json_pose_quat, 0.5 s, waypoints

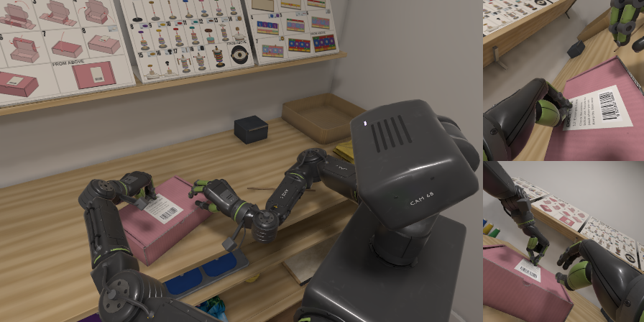R 512 -57 886, 84 1 -55, 55 1 84, 12, tips 15 33 124, 24 61 125, 6 60 125, -10 40 66, -21 39 60. L 668 -10 837, 13 -36 -92, -31 87 -38, 0, tips 16 -47 119, 26 -50 126, 5 -39 119, -10 -42 60, -21 -40 55. Base. Camera 27 387 1466, 49 -66 -57, -79 -61 2
{"right": {"position": [0.512, -0.057, 0.886], "rotation": [0.333, 0.618, 0.626, 0.339], "gripper": 0.012, "thumb": [0.015, 0.033, 0.124], "index": [0.024, 0.061, 0.125], "middle": [0.006, 0.060, 0.125], "ring": [-0.010, 0.040, 0.066], "little": [-0.021, 0.039, 0.060]}, "left": {"position": [0.668, -0.010, 0.837], "rotation": [0.035, -0.169, 0.966, -0.191], "gripper": 0.000, "thumb": [0.016, -0.047, 0.119], "index": [0.026, -0.050, 0.126], "middle": [0.005, -0.039, 0.119], "ring": [-0.010, -0.042, 0.060], "little": [-0.021, -0.040, 0.055]}, "base": [0.000, 0.000, 0.000]}

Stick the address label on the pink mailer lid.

{"right": {"position": [0.549, -0.096, 0.885], "rotation": [0.239, 0.592, 0.715, 0.285], "gripper": 0.000, "thumb": [0.015, 0.041, 0.124], "index": [0.024, 0.053, 0.125], "middle": [0.006, 0.053, 0.125], "ring": [-0.010, 0.040, 0.065]}, "left": {"position": [0.668, -0.009, 0.831], "rotation": [0.032, -0.170, 0.967, -0.189], "thumb": [0.013, -0.041, 0.120], "index": [0.027, -0.052, 0.127], "middle": [0.003, -0.049, 0.126], "little": [-0.021, -0.040, 0.054]}}
